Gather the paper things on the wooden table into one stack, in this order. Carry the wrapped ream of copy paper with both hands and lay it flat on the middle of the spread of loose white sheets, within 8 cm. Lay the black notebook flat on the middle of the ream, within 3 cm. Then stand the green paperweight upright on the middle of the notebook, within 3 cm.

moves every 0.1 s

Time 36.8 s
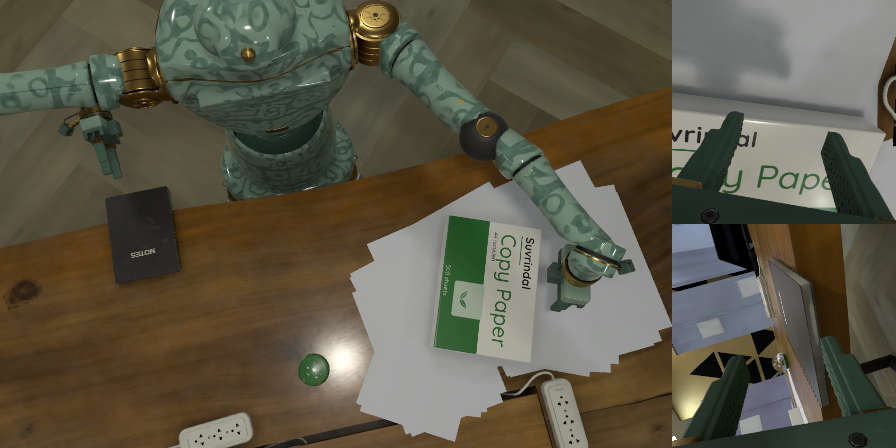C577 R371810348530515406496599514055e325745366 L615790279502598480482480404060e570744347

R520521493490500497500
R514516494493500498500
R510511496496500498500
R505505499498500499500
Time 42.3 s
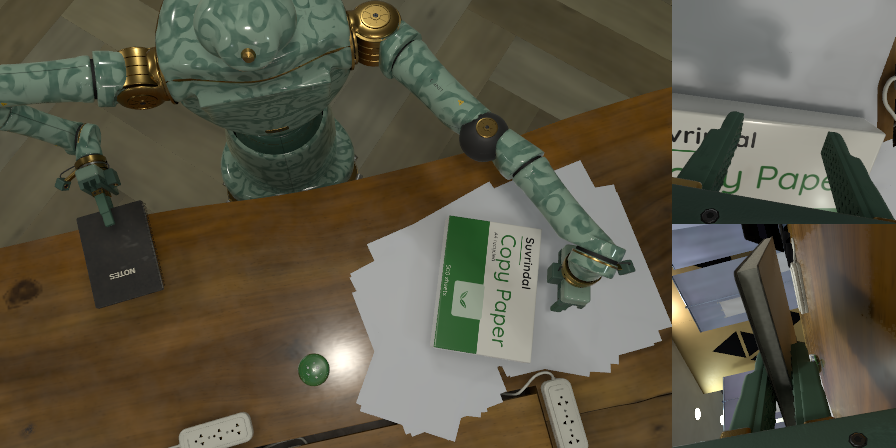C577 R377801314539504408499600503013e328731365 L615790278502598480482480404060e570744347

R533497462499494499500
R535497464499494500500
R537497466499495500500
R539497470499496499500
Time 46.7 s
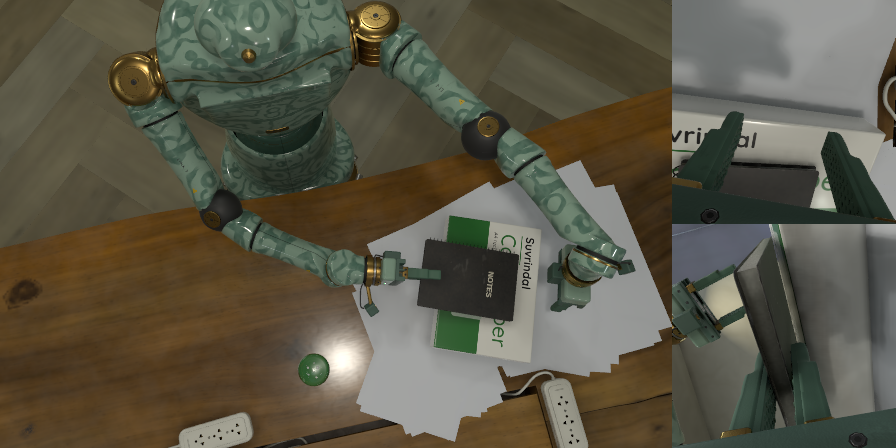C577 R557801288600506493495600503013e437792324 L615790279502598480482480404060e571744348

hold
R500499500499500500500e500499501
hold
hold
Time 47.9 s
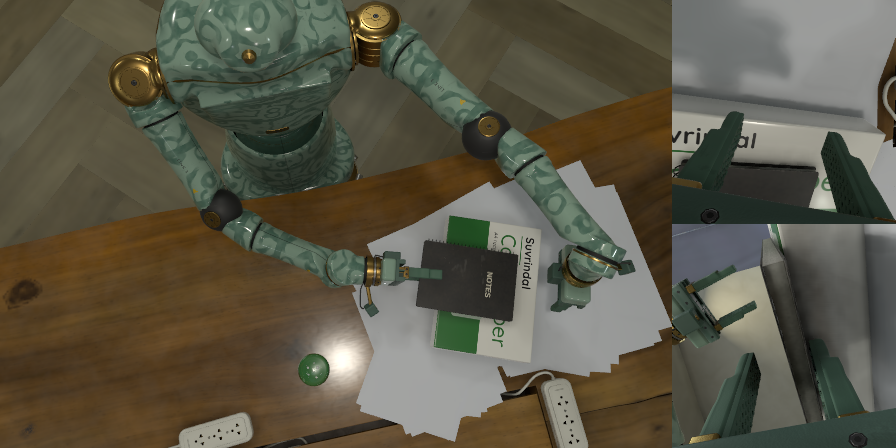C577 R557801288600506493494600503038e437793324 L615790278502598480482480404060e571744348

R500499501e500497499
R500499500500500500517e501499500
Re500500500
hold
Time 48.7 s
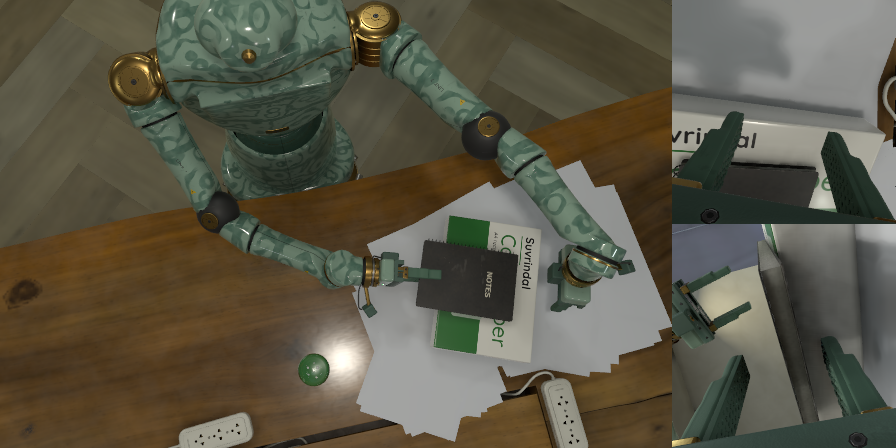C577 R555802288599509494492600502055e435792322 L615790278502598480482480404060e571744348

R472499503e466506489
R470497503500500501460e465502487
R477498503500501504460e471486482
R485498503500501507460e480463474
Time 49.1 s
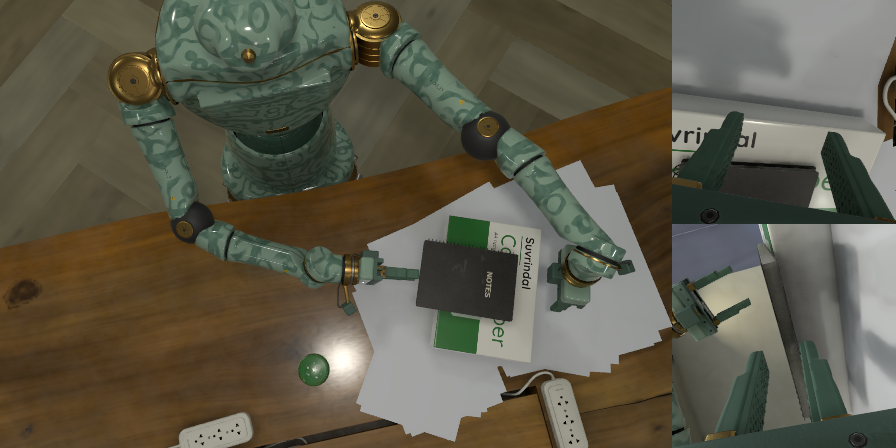C577 R544802289599510493490599502025e421791316 L615790278502598480482480404060e571744348

R494499504501501511500
R498501503501503515500
R499501501500504516500
R498502498500504517500
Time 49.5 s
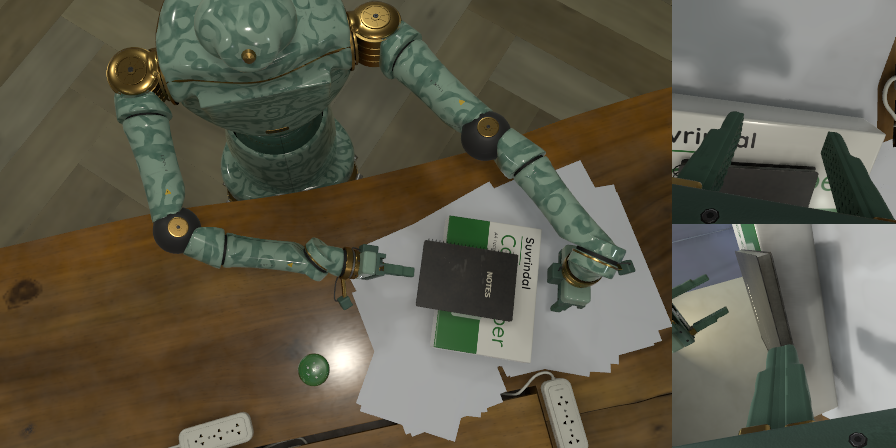C577 R543802291595528490472596504000e423761307 L615790278502598480482480404060e571744348

R498503499501504517500
R500501499500504516500
R506500500500502511500
R513500499500501506500
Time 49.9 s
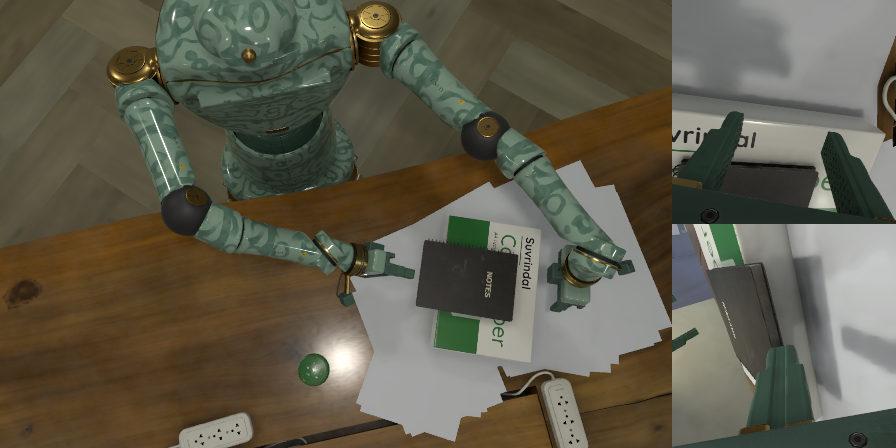C577 R543803290587547486453588507000e434741311 L615790279502598479482480404060e571744348

R517501498500501503500
R519500498
R519500499
R520501499
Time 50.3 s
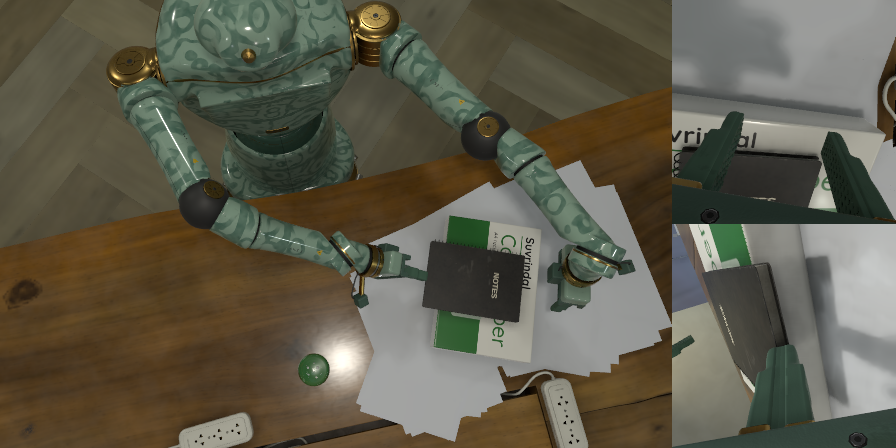C577 R551803289586550485451587507000e441744315 L615790279502598480482480404060e571744348

R520501498
R519500498
R509492499
R497482501
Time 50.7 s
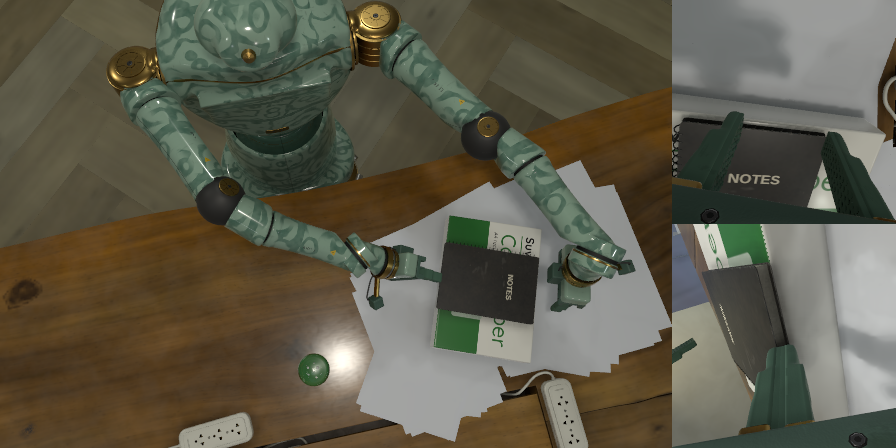C577 R558803288586550486451587507000e447749318 L615790278502598480482480404060e571744348

R488475501
R485477503
R490485502
hold
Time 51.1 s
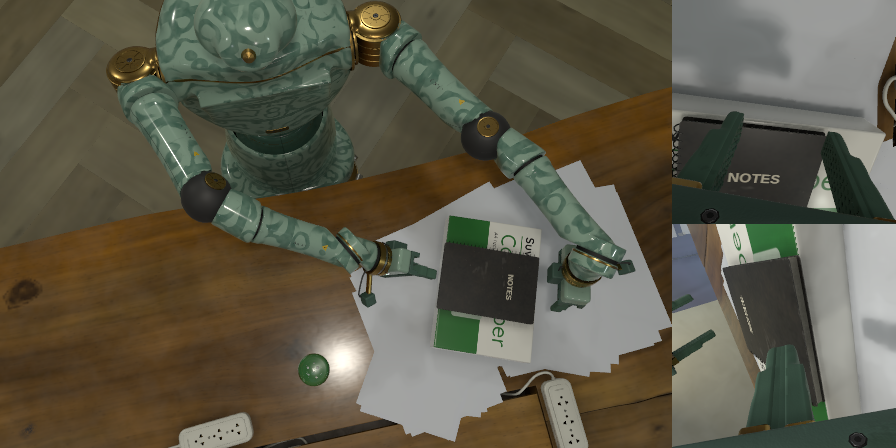C577 R553794289586549485451587507000e442738316 L615790278502598480482480404060e571744348

hold
hold
R493499500 L493500499500498501540
R485498500 L486501497499496502540
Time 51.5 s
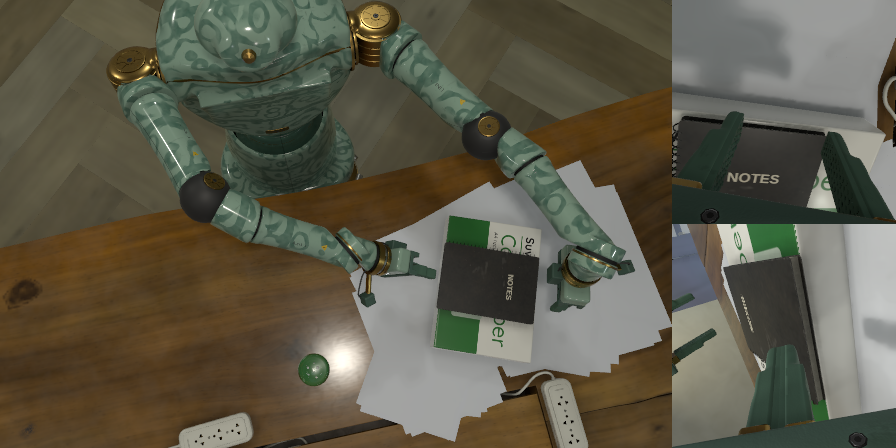C577 R553794289586550485451587507000e442738316 L615790278502598480482480404060e572744349

R473497500 L474501494499494504540
R463497500 L464502492498491507520
R452497499 L454502488498489509500
R446497499 L448502487497487510500
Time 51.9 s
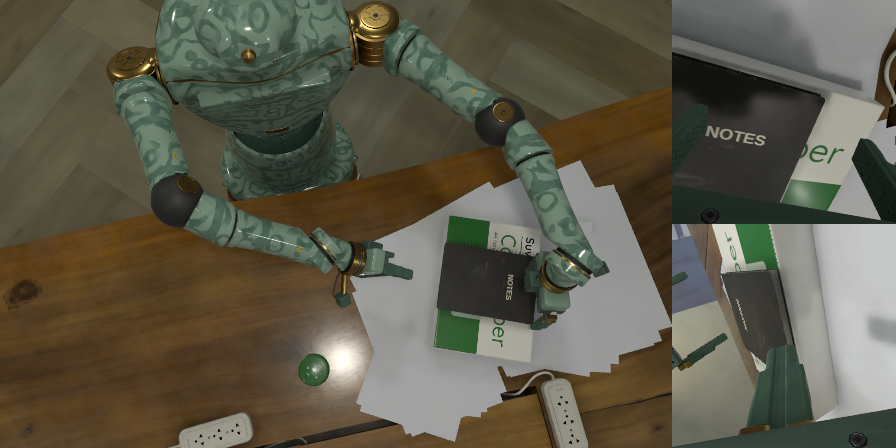C577 R538793289586549485451587507000e430730312 L601791275496597478497478403110e578744355

R442497499 L444502486497486510500
R442496499 L444501486497486511500
R442497499 L444500486498486511500
R443497499 L444500486498486511500
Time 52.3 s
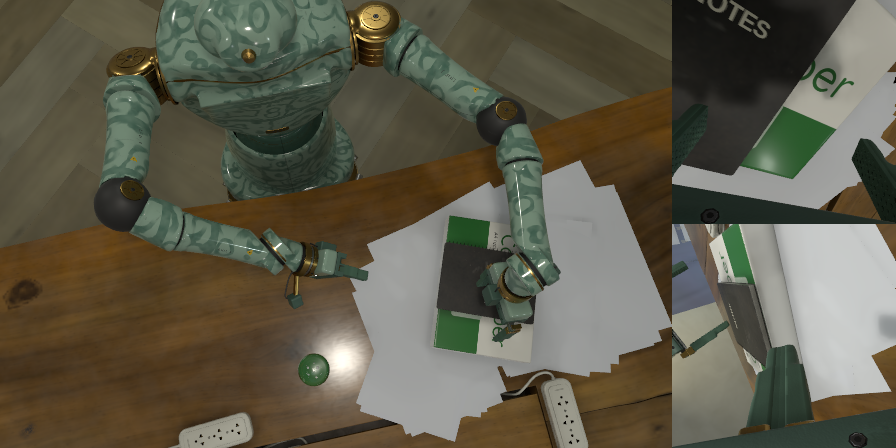C577 R514791288586549485451587507000e408724309 L578792269487595473520476405110e579746355

R443497500 L445502486497486510500
R442496500501499501500 L445504485497486510500
R442497499 L446507485497487511500
R442497499 L446509485497487511500
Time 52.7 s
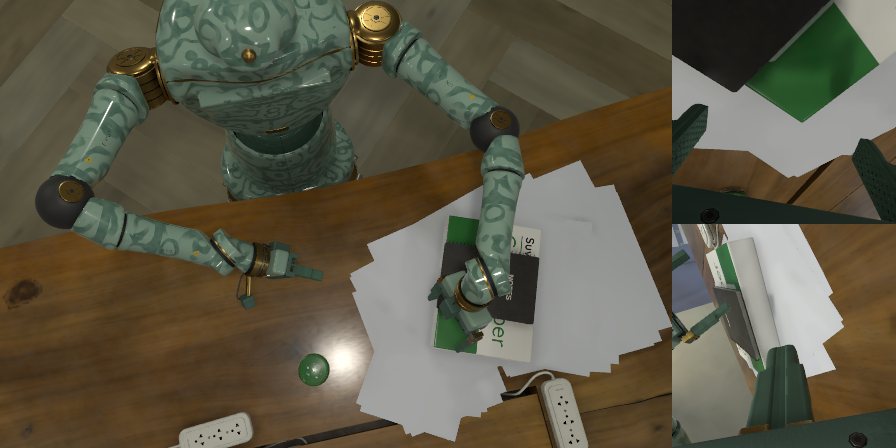C577 R490790287586549485451587507000e383725311 L555794262480592467542477412110e576749352

R442497499 L447510486497486510500
R443497500 L446509486497486510500
R447498500 L445506486497486511500
R454498500 L445505485498486511500
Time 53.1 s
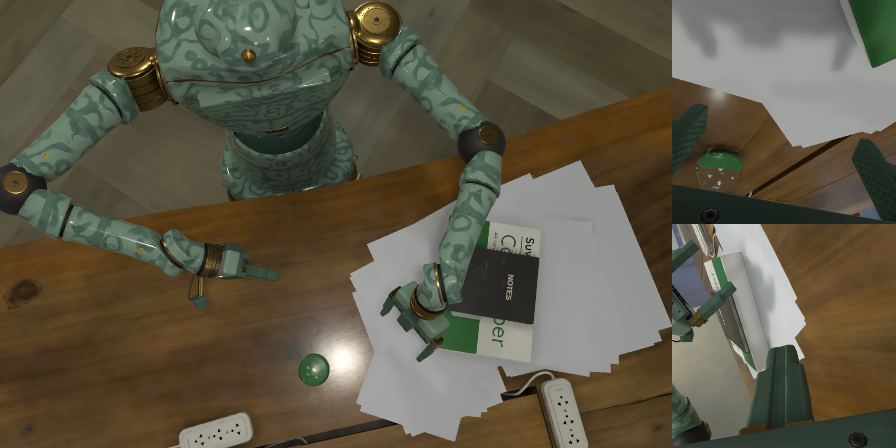C577 R467789287586550485451587507000e357735320 L532798256474588459562482423110e571755347

R466498500501500500500 L447504486498486510500
R476498500 L447504486497486510500
R488499499 L447504485497486510500
R496500500 L447503485497486510500
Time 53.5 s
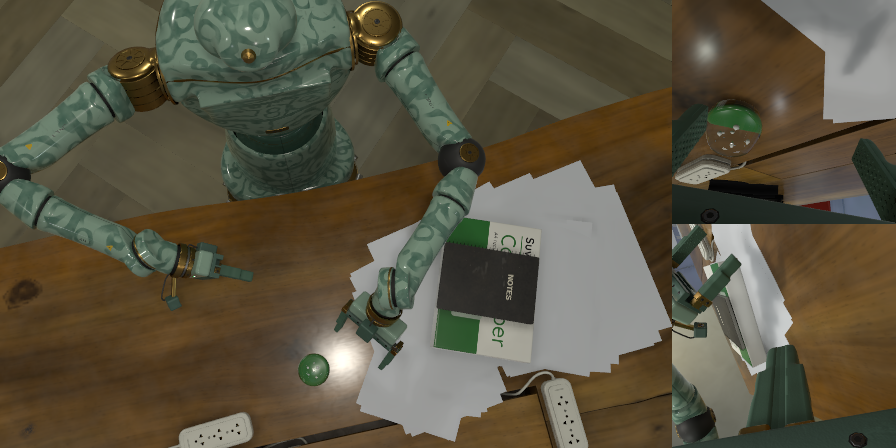C577 R456788287586550485451587507000e347741327 L510799250471582451578491438110e561759340

L452504487497488509500
L460503489497489508500
L472501493498492506500
L482500495499495504500
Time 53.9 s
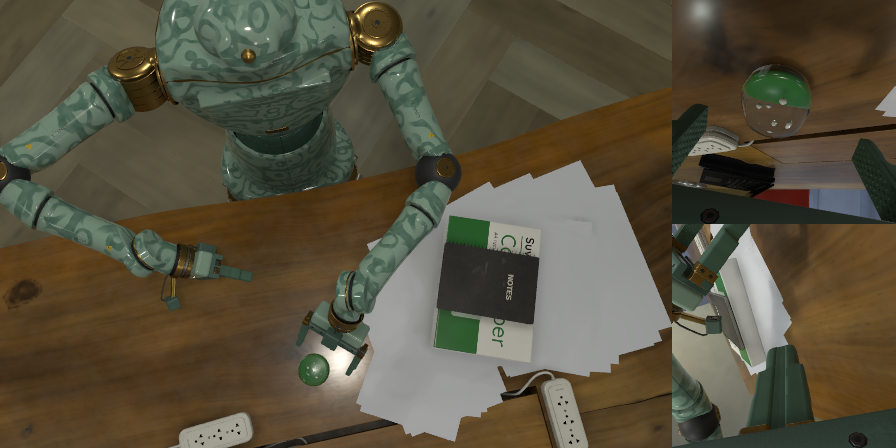C577 R456788287586550486451587508000e347741327 L493801245470578444587498451110e551763335

L491500498
hold
hold
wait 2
L500499500
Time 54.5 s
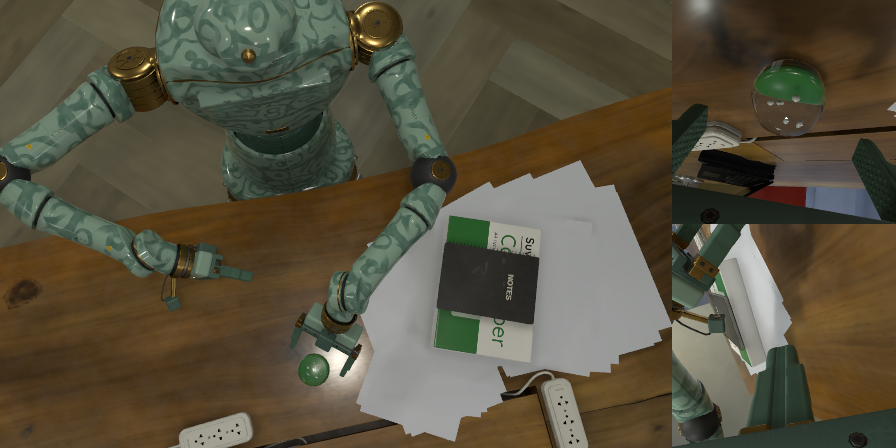C577 R456788286586550486451587508000e347741327 L491801245470577444588500453110e549763335

L500502499
L498509496
L496517493
L494522489
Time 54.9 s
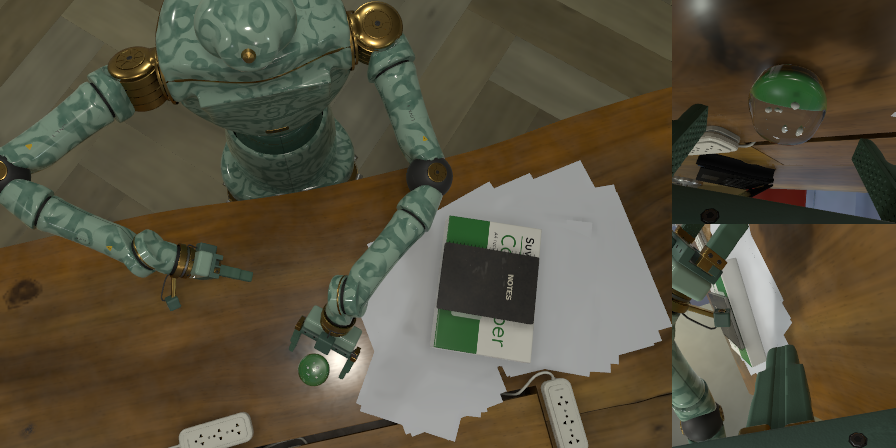C577 R456788287586550486451587508000e347741327 L490805243470577444588500453110e546765334

L494522487
L493522488
L494518489
L495513492
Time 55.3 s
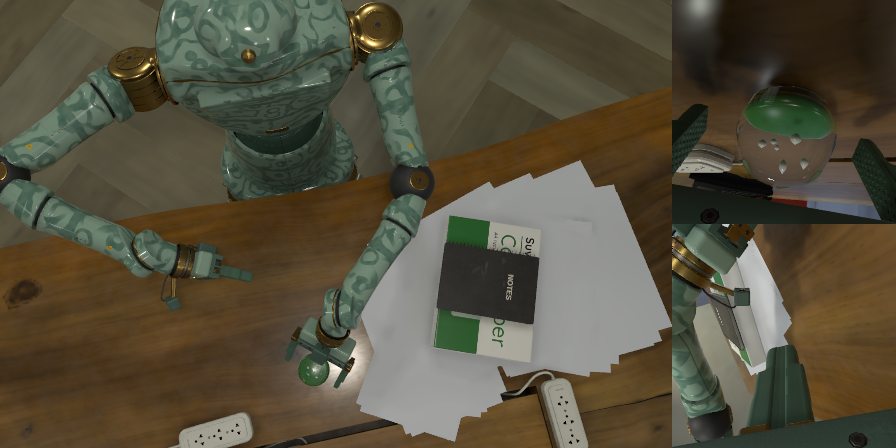C577 R456788286585550486451587508000e347741327 L487814237470577444588500453110e538770332

L497508495
hold
hold
hold
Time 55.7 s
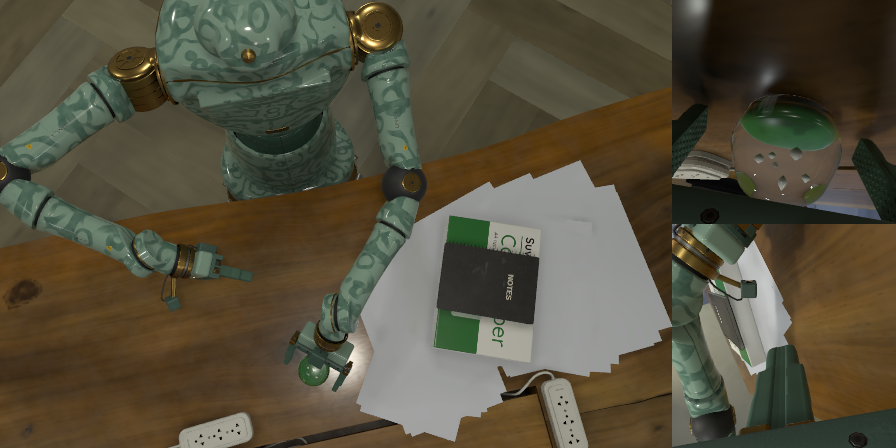C577 R456788287586550486451587508000e347741327 L487817236470577444588500453110e535770332

hold
L500499500
L500500499
hold
hold
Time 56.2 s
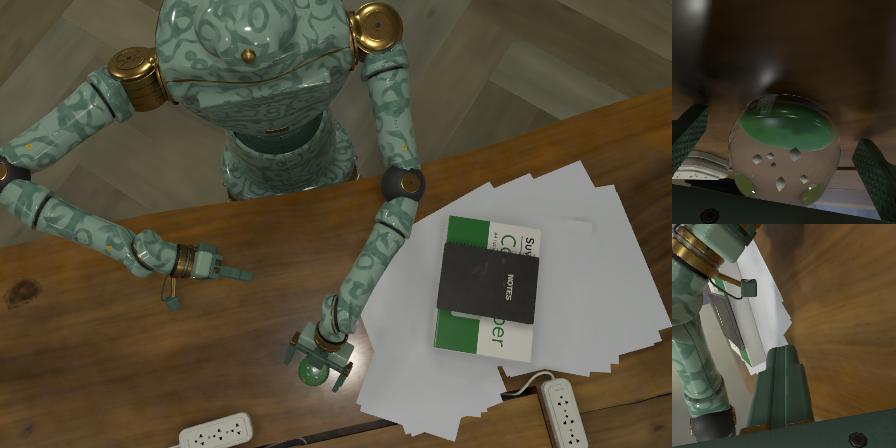C577 R456788286586550486451587508000e347741327 L487817236470577444588500453110e535770332

hold
L500499501499500500460
L500499501499500500460
L500499501500500500460
L500499500500500500460
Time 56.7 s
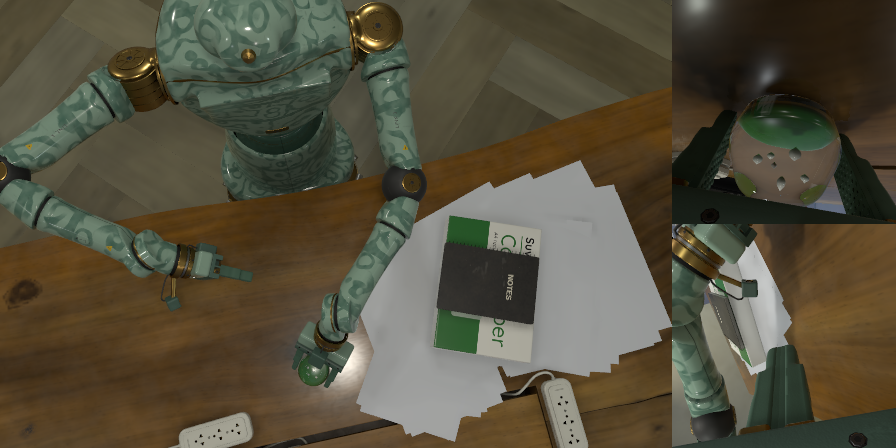C577 R456788286586550486451587508000e347741327 L487817236470577443588499453070e535771332

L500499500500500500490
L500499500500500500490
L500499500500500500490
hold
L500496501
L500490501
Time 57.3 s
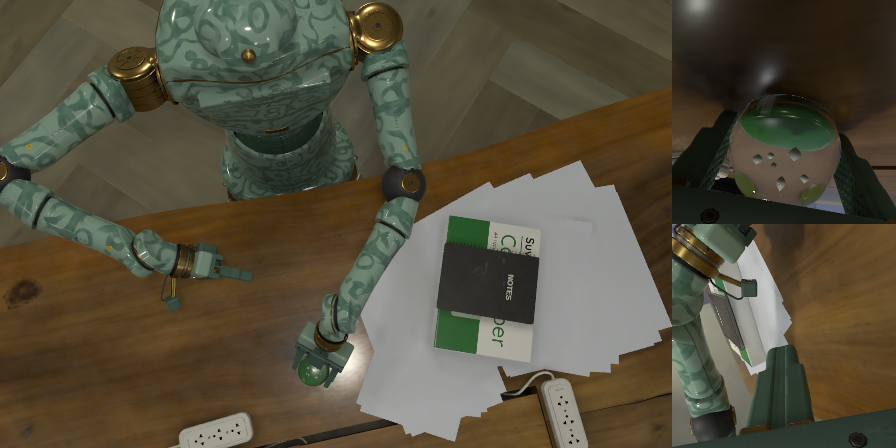C577 R456788286586550486451587508000e347741327 L487817236470577444588500453069e535771332

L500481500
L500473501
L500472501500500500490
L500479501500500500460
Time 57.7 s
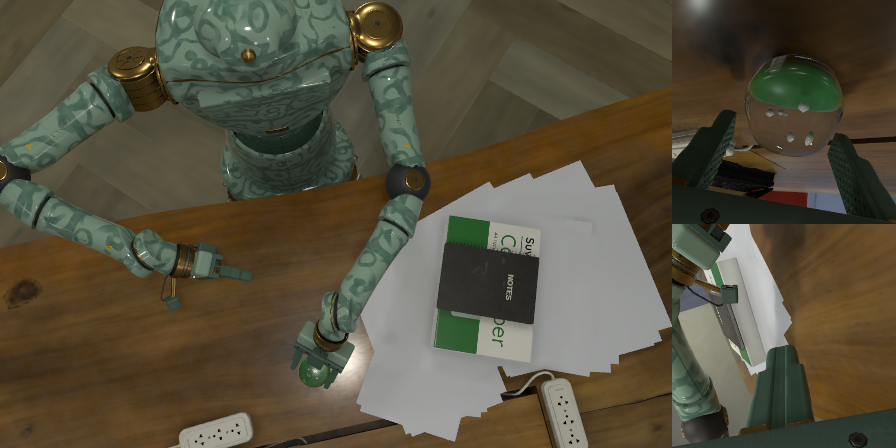C577 R456788287586550486451587507000e347741327 L487807236470577443588499453071e537766331

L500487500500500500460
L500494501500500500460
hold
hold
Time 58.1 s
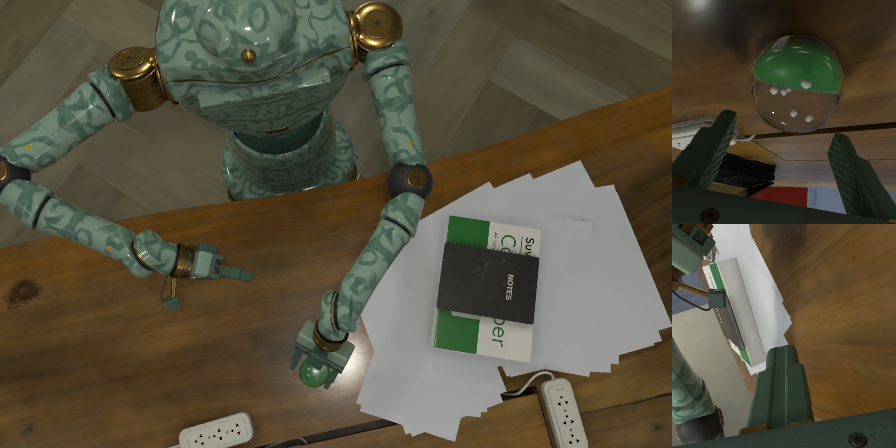C577 R456788287586550486451587508000e347741327 L487804236470577443588499453071e537764331

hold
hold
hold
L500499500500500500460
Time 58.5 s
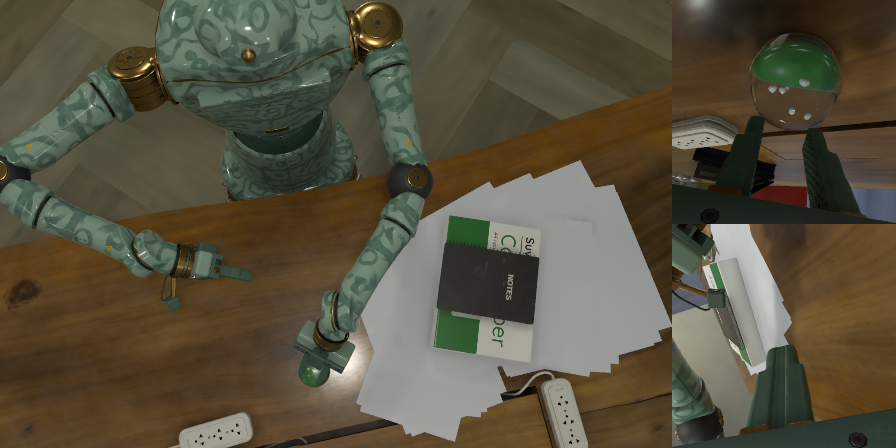C577 R456788287586550486451587507000e347741327 L487804236470577443588499453030e537764331

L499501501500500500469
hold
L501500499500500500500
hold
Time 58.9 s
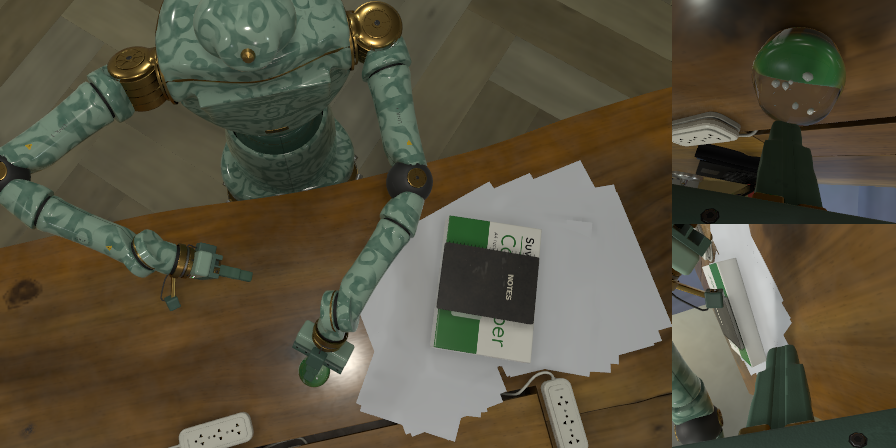C577 R456788287586550486451587508000e347741327 L487803235470576443588499452000e537763331

R500499500
hold
hold
L500500501500500500540
L500500501500500500540
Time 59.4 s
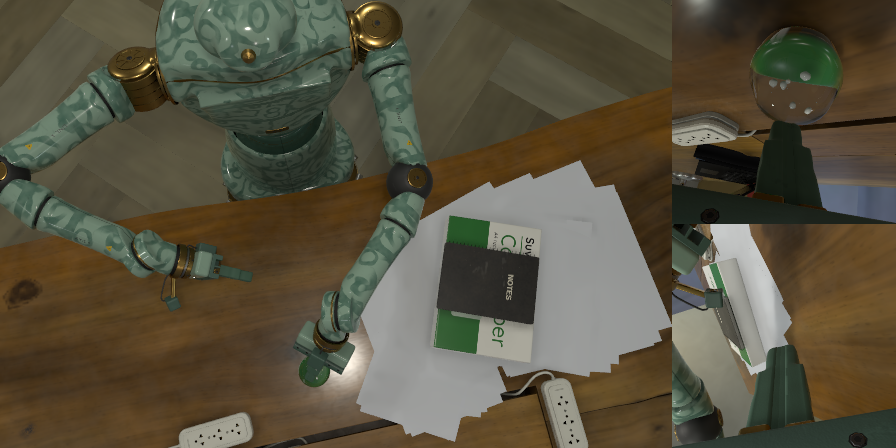C577 R456788286586550486451587508000e347741327 L487803235470576443588499453000e537763331

L500500501500500500540
L500499500500500500540
L500498501500500500540
L500498501500500500540
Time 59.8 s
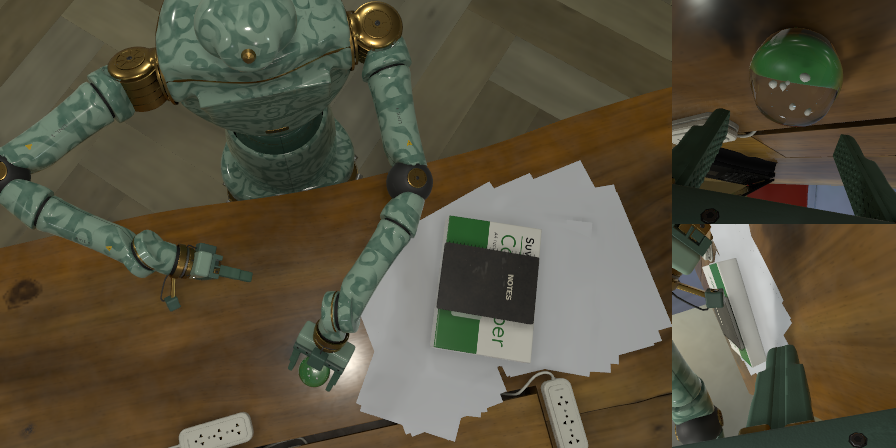C577 R456788286586550486451587508000e347741327 L487803235470576443588499453080e537763331

L500499501500500500530
hold
L500503500
L500512501501500500500
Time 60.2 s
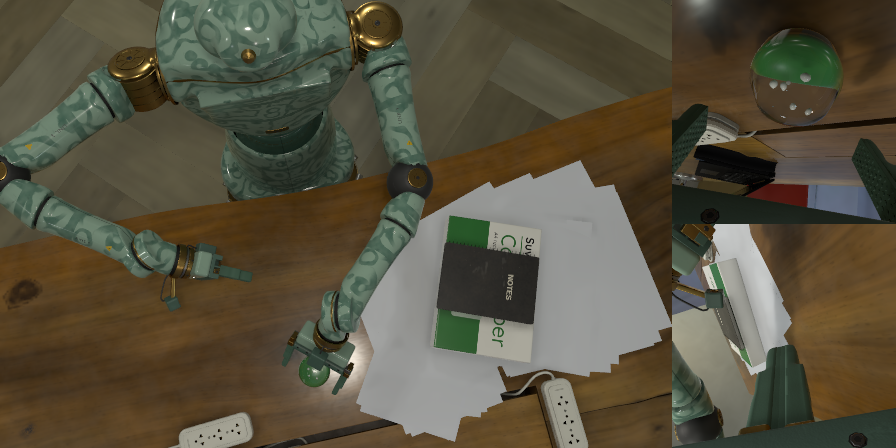C577 R456788286586550486451587508000e347741327 L487803235470576443588499453110e537764331

L500521501
L500528501
L501527500
L501521500
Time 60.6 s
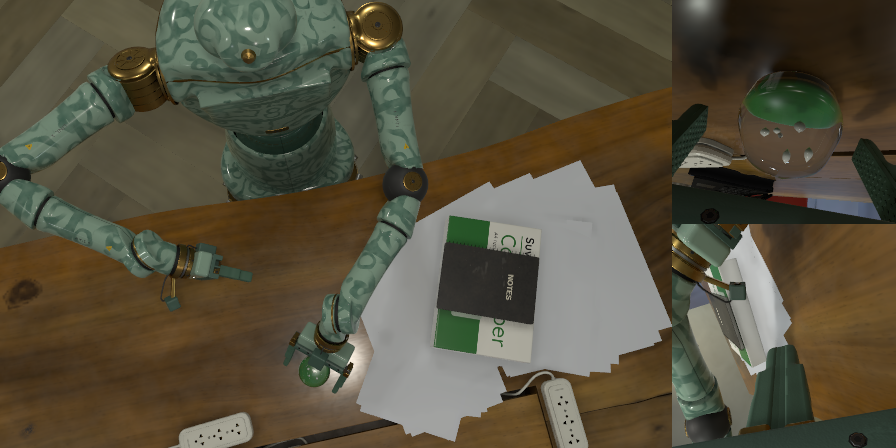C577 R456788286586550486451587508000e347741327 L487812235470577444588500452110e535769331

L500512500
hold
L500500501
hold
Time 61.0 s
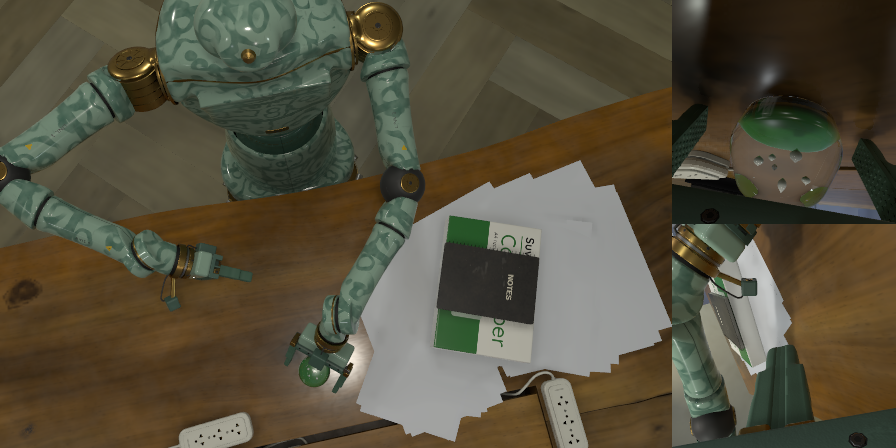C577 R456788286586550486451587508000e347741327 L487817235470577444588500453110e534771332

hold
L500499500500500500460
L500499500500500500460
L500499501500500500460
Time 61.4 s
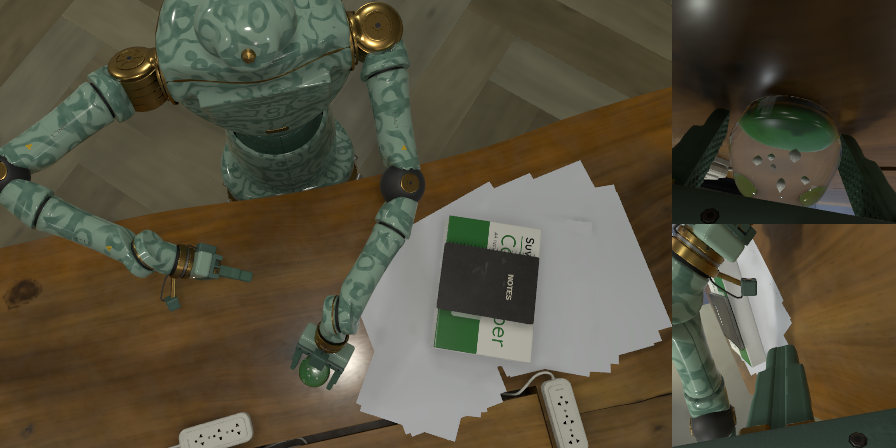C577 R456788286586550486451587508000e347741327 L487817235470577444588500453070e534770332

L500499501500500500490
L500499501500500500490
L500499501500500500490
L500497501
L500491501
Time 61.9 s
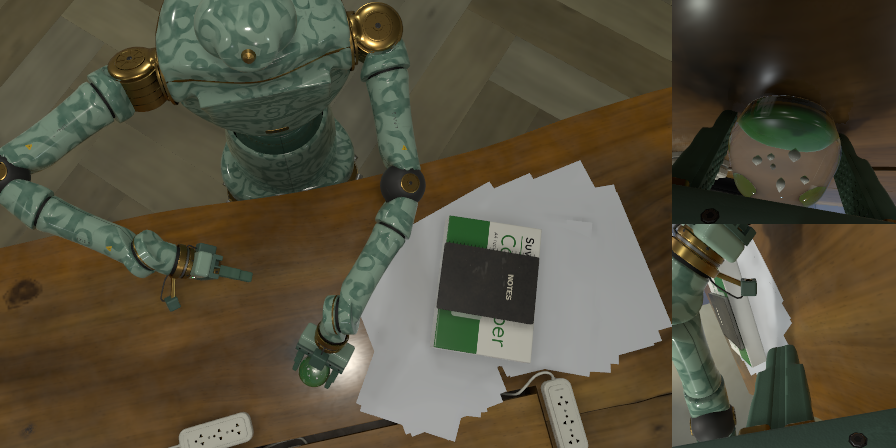C577 R456788286586550486451587508000e347741327 L487817235470577444588500453069e535770332

L500483500
L500474500
L500471501
L500474501
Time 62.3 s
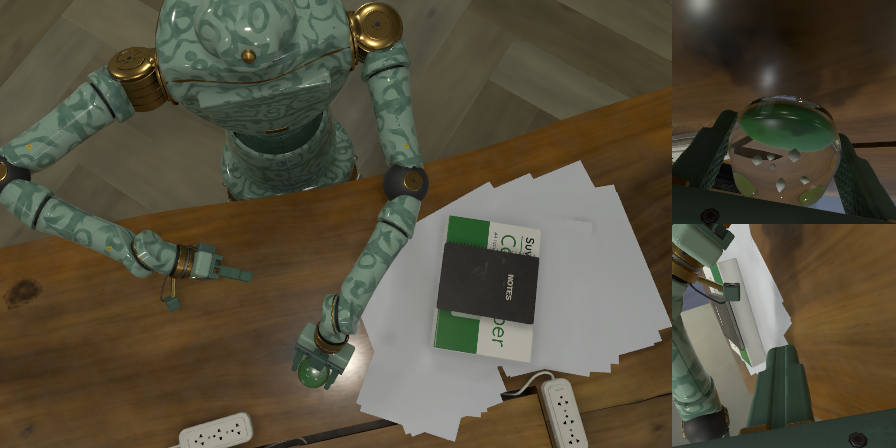C577 R456788286586550486451587508000e347741327 L487808235470577444588500453069e536766331

L500483501
L499491501
hold
hold
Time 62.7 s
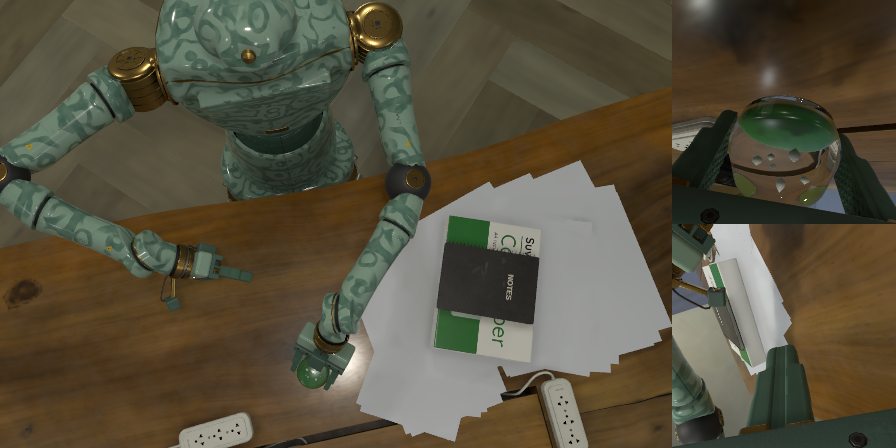C577 R456788286586550486451587508000e347741327 L487804235470577444588500453069e536764331

hold
L505494503499499500500
L510489506
L518481510500499500500
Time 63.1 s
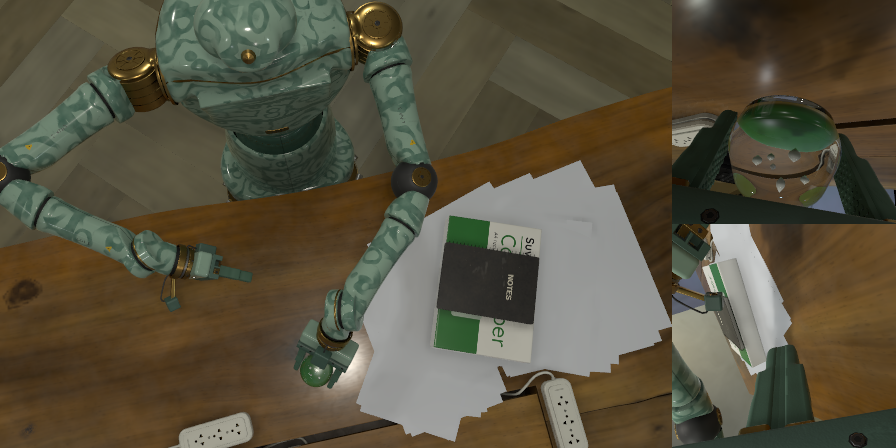C577 R456788286586550486451587508000e347741327 L489802237470577443589500453069e539763331

L525475513
L533472516500498500500
L540474520500498500500
L545480522500498500500
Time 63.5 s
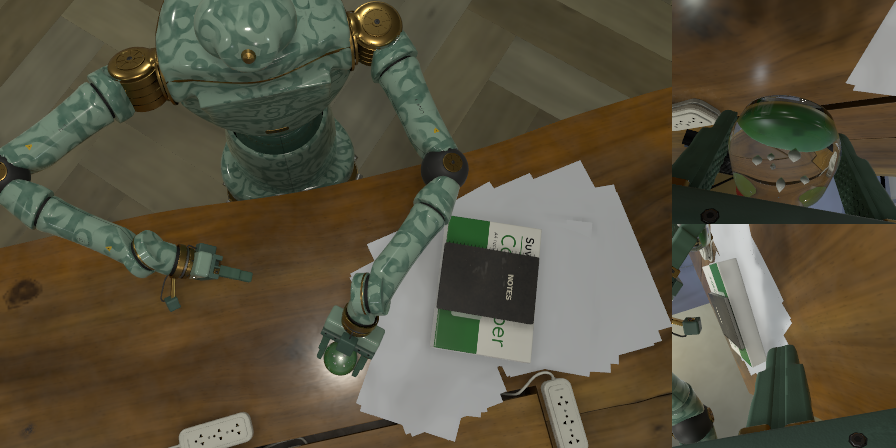C577 R456788286586550486451587508000e347741327 L504792243472576442590499456069e554759336

L548487524501498500500
L550493525501497500500
L551496526500497500500
L551498526500497500500
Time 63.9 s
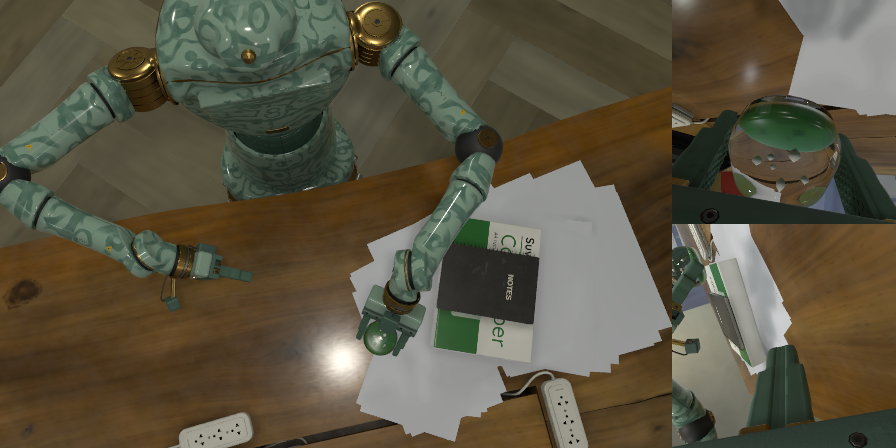C577 R456788286586550486451587508000e347741327 L522790252474577441591499459069e571758347

L551498525
L551499526501498500500
L551499526501497500500
R500499501 L551498526500497500500
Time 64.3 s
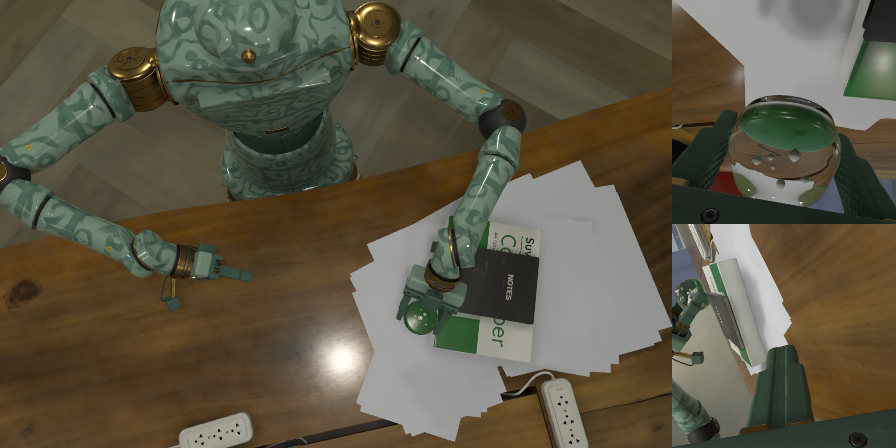C577 R456788286586550486451587508000e347741327 L545790264477577440593499463069e584758361

L552497525500497500500
L551498525500497500500
L552499526500497500500
L550500525500497500500
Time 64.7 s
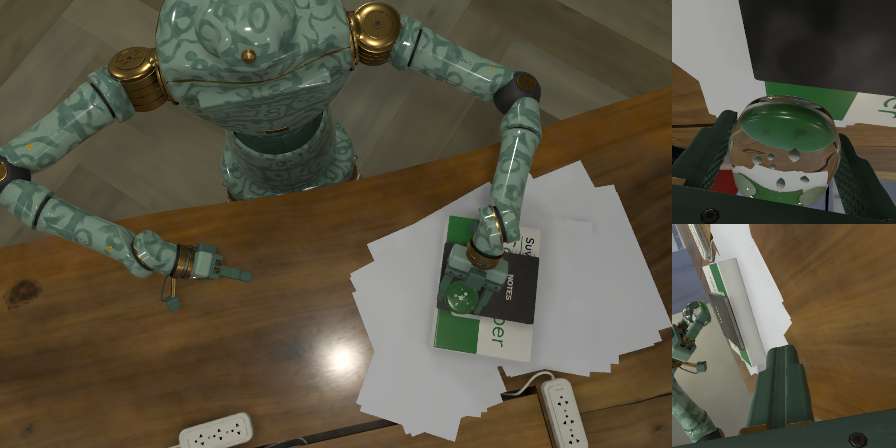C577 R456788286586550486451587508000e347741327 L567790274479577439594499466069e592758376

L545502523
L538506519500498500500
L531511516
L521514511500499500500
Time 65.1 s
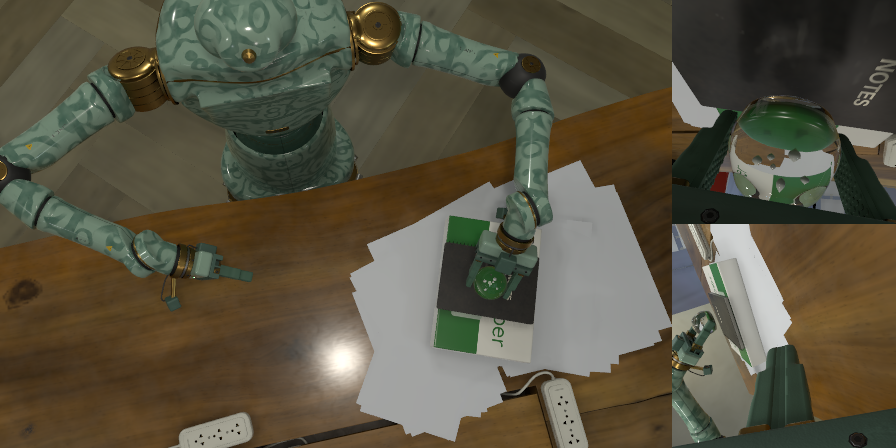C577 R456788286586550486451587508000e347741327 L582794281480577439595499468069e596759386

L513514507
L505512504
L502508503
L500504502
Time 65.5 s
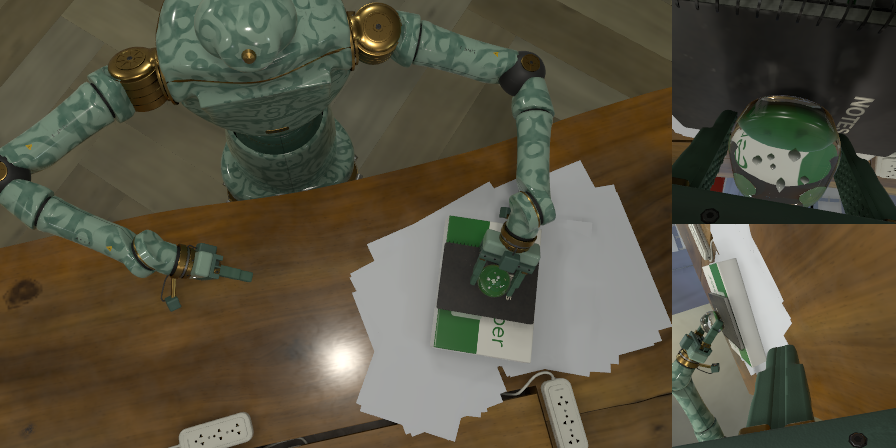C577 R456788286585550486451587508000e347741327 L584799282480577439595499469069e596760388

L500502501
hold
hold
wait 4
L499498502
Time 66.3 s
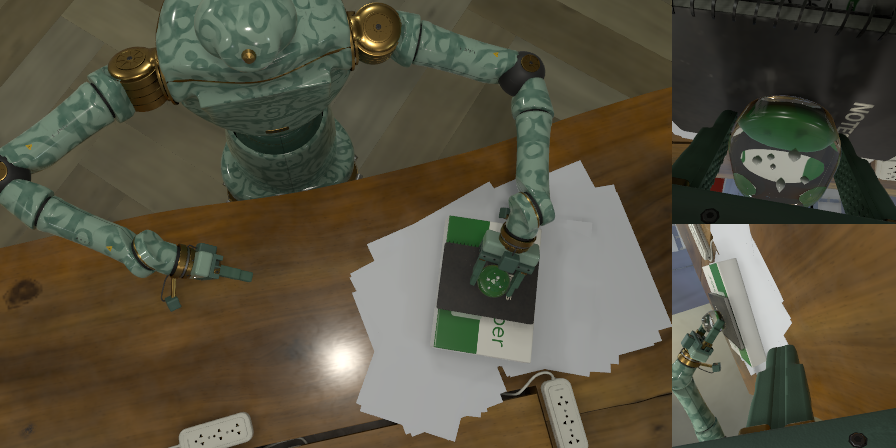C577 R456788286586550486451587508000e347741327 L584800282480577439595499469069e596761388

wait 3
L500499501
L500501501
hold
L499502500500500500540
L499502500500500500540
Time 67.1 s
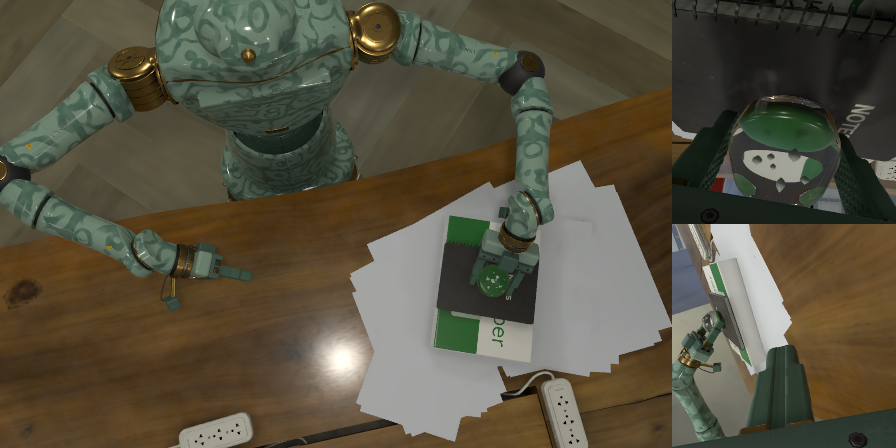C577 R456788287586550486451587508000e347741327 L584800283481577439595499469075e596761389

L499501500500500500535
L500499501
L500498501
L501495503
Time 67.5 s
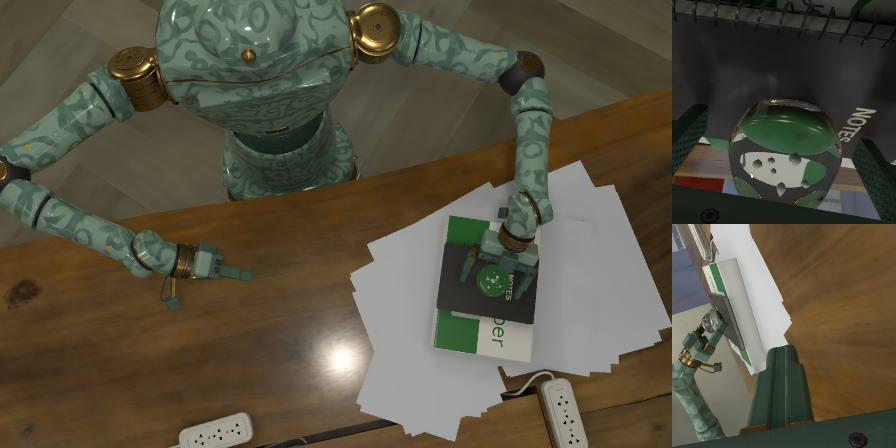C577 R456788286586550486451587508000e347741327 L584800283481577439595499469110e596761389

L502490505
L503482510
L504476514
L504472516
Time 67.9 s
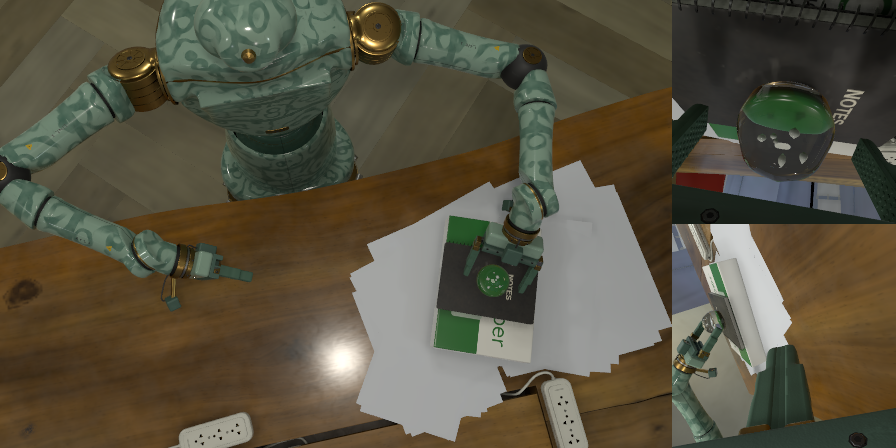C577 R456788286586550486451587508000e347741327 L585794286481577439595499469110e597758392

L503470517
L499470521
L494469524
L488469528
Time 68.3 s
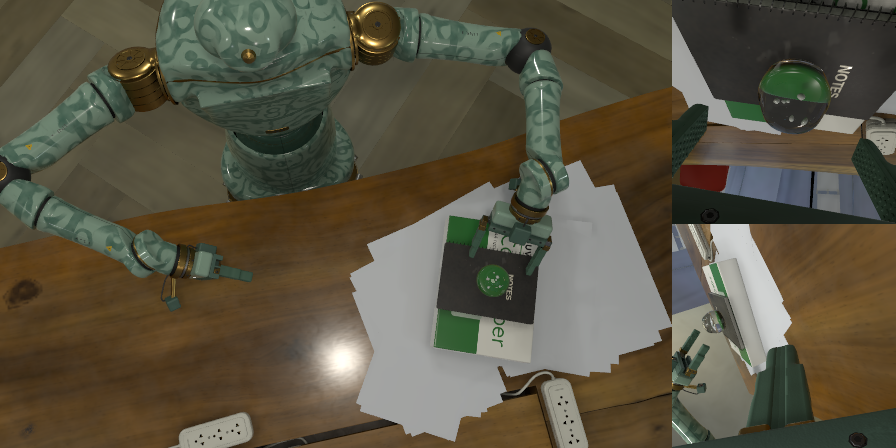C577 R456788286586550486451587508000e347741327 L585781295481576438595499469110e598755399

L485470529
L487477523
L491485515501500501500
L496492508
